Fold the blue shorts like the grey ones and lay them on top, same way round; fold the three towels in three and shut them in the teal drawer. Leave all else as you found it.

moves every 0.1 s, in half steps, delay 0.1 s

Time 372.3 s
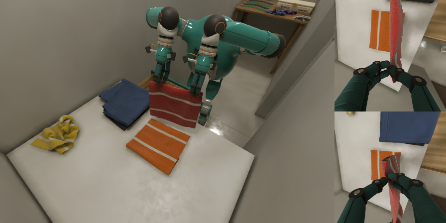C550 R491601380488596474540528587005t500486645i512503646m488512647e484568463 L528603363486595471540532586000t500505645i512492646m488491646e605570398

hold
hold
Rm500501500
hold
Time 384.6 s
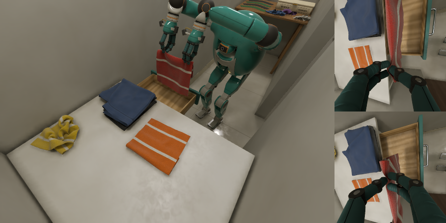C550 R497605456480596480565528570000t500486645i512503646m488500640e517571539 L526607429478595477565532569000t500505645i512491646m488491646e609571425

R486522531501494498500 L492524540500494500500
R488526528501494498500 L493526534500494500500
R492528526501494498500 L496530531500494500500
R494530523501494498500 L498532528501494498500
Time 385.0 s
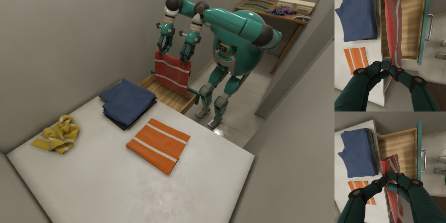C550 R494610462482596479562527573000t500486645i512503646m488500640e512574546 L525612437479595476562532572000t500505645i512492646m488491646e606573427

R498532521500494500500 L500532524501494498500
R500534517500494500500 L504534519500494500500
R505538513501496498500 L506536516500496500500
R508542510 L507542512503498499500
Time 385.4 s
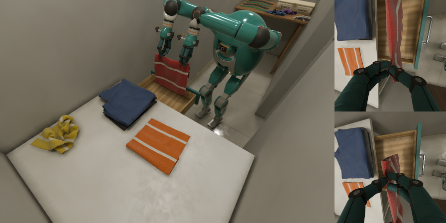C550 R494618467483596479559527576000t500486645i512503646m488500640e509577551 L525620442481595475558532575000t500505645i512492646m488491646e604576427

R508546510 L508546510
R508550510501500498500 L507550507
R506552509 L507552507
R505552506 L505552506501500498500
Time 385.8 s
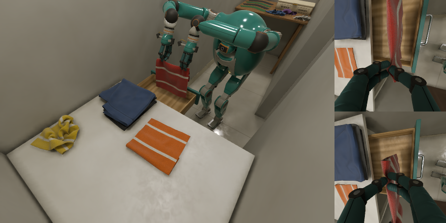C550 R495628469484597480559526576000t500486645i512503646m488500640e507582554 L527630444481595476558531575000t500505645i512492646m488491646e605581424

R505552503 L502550504
R500550500501500498500 L498550499
R496548495 L496548492
R491544489e500514490 L492546487
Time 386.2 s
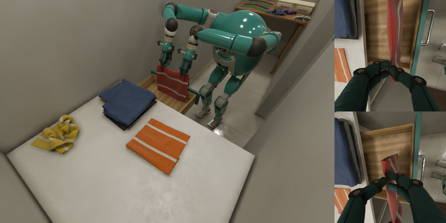C550 R496640469485597480560525576000t500486645i512503646m488500640e506587554 L527642445482595476558530576000t500505645i512492646m488491646e604587423

R485538483499500502500 L485538483
R481532475 L481532475499500502500
R479530471499500502500 L477528470
R479528471 L477528470497500501500
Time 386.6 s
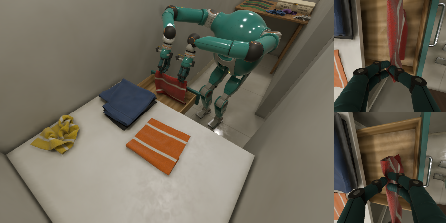C550 R492648465484597480560526576000t500486645i512503646m488500640e507591549 L524650440481595476558530576000t500505645i512492646m488491646e603591423

R478528473497500501500 L478526473
R478526475496500502500 L479526474498500503500
R481524475 L481526475
R483524476 L481524478
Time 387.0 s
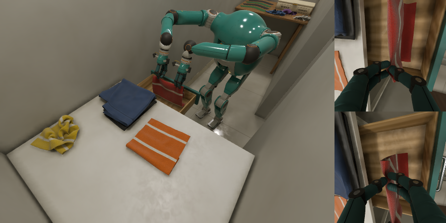C550 R487654458483596478559527576000t500486645i512503646m488500640e508595543 L519656434481595475558532575000t500505645i512492646m488491646e601595424

R483524479499500502500 L481522478
R484522482 L484522477499500502500
R485520483 L486520481
R492512487 L492512490
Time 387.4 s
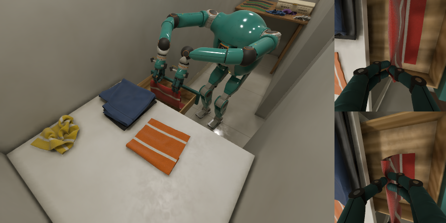C550 R484659454483596478559528576000t500486645i512503646m488500640e510598538 L515661429480595474557532575000t500505645i512492646m488491646e599598426

hold
R500500500499500502500
hold
R499500502
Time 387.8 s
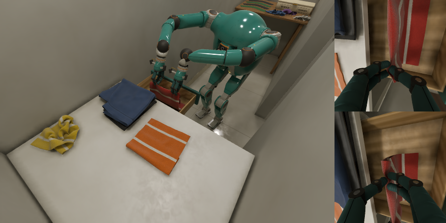C550 R483660452482596477559529575000t500486645i512503646m488500640e510599537 L514662428480594474557533575000t500505645i512492646m488491646e599599426

L498500499
hold
L500500500
hold
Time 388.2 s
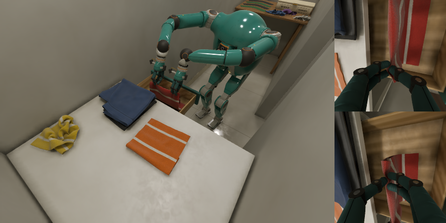C550 R483660453482596477559529575000t500486645i512503646m488500640e510599537 L514662428480594474557533575000t500505645i512492646m488491646e599599426

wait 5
R494504491 L492504490
R486508481 L486508481497500501500
R483512479 L485512480
R486512481499498502500 L485514483
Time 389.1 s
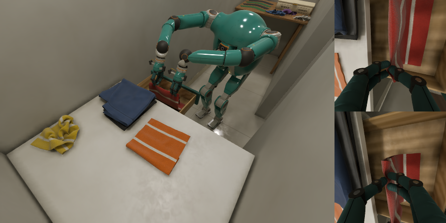C550 R481661450483596477559529576000t500486645i512503646m488500640e512601533 L512663425480594473557534575000t500505645i512492646m488491646e597600428

R490514486 L487516487499502502500
R494518491498500503500 L492518490
R498522496 L498522496496500502500
R501524503496500502500 L501524503
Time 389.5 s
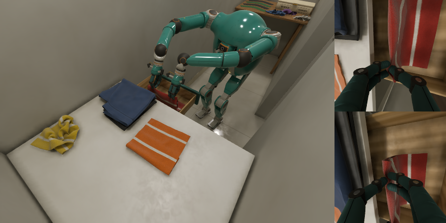C550 R479665447481595476558530576000t500486645i512503646m488500640e514603531 L510667422479594473558535574000t500505645i512492646m488491646e596603429

R504526508 L504526508
R508526513 L509526511499500502500
R513522513 L513522513
R515520517 L513518516
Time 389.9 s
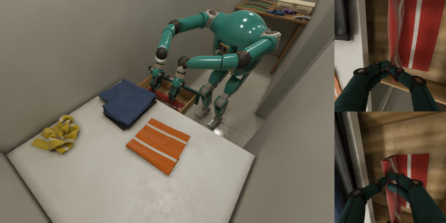C550 R480670449481595475558532575000t500486645i512503646m488500640e511605535 L512673424478593471557537574000t500505645i512492646m488491646e598605427

R515518517 L514518519
R514518519 L515520517
R513518516 L516520516
R513518516497498501500 L513518516
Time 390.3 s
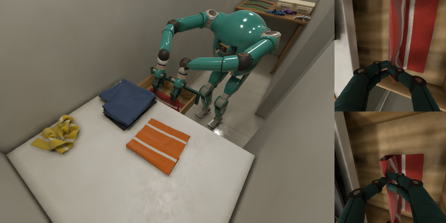C550 R483675453480595475558532575000t500486645i512503646m488500640e509606539 L515677428477593471557537573000t500505645i512492646m488491646e599606426

R513518516 L511516515497500501500
R513518516 L511516515
R511514512 L510516514
R509512511 L509514511
